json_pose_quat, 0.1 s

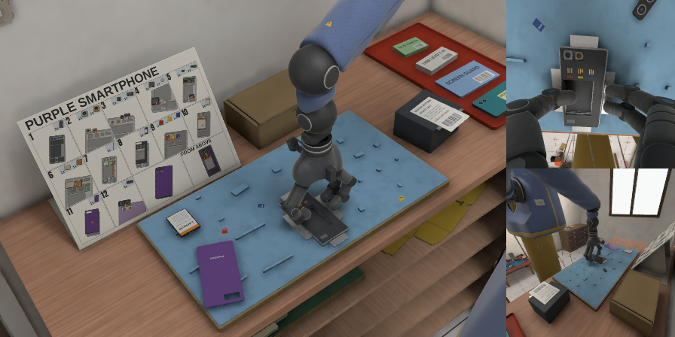R 602 -21 34, -1 0 -100, -12 -99 0, 43, tips 0 -33 158, 15 32 160, -15 32 160. Camera -46 645 1034, 58 -45 -68, -67 -74 -8
{"arm": {"position": [0.602, -0.021, 0.034], "rotation": [0.001, 0.998, -0.060, -0.003], "gripper": 0.043, "thumb": [0.000, -0.033, 0.158], "index": [0.015, 0.032, 0.160], "middle": [-0.015, 0.032, 0.160]}}

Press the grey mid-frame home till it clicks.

{"arm": {"position": [0.602, -0.013, 0.035], "rotation": [0.004, 0.998, -0.059, -0.003], "thumb": [0.000, -0.034, 0.159]}}
